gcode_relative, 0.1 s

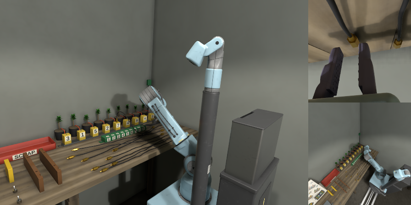R 530 -309 33, -1 -51 -86, 100 -3 0, 24. Base. Camera -342 725 510, 68 -69 -23, -70 -71 5

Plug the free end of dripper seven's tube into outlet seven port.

G91 G1 X-0.9 Y-2.5 Z-5.7 A0.0 B-0.1 C-0.2 S23.7
